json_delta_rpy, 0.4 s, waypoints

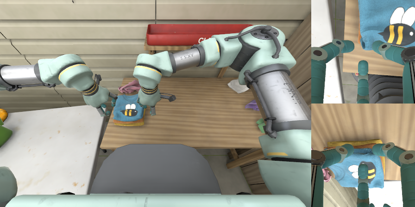R 427 28 149, 22 3 -98, -73 67 -14, 34, tips 0 -25 147, 22 12 147, -21 12 147. L 426 232 148, 24 -2 -97, 59 -79 16, 33, tips 0 25 146, 21 -12 147, -21 -12 147. Base. Head 0 48. Camera 104 2 539, 67 0 -75, 0 -100 0

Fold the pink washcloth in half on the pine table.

{"right": {"position": {"x": 11.6, "y": -52.4, "z": 9.9}, "rotation": {"roll": -2.7, "pitch": 4.3, "yaw": 7.2}, "thumb": {"thumb_x": 0.0, "thumb_y": -0.1, "thumb_z": 0.0}, "index": {"index_x": 0.6, "index_y": -0.1, "index_z": 0.0}, "middle": {"middle_x": -0.2, "middle_y": 0.0, "middle_z": 0.0}}, "left": {"position": {"x": 9.8, "y": 5.2, "z": 10.5}, "rotation": {"roll": 0.6, "pitch": 3.9, "yaw": 1.9}, "thumb": {"thumb_x": 0.0, "thumb_y": 0.3, "thumb_z": -0.4}, "index": {"index_x": 0.5, "index_y": 0.1, "index_z": -0.5}, "middle": {"middle_x": -0.1, "middle_y": 0.3, "middle_z": -0.5}}}
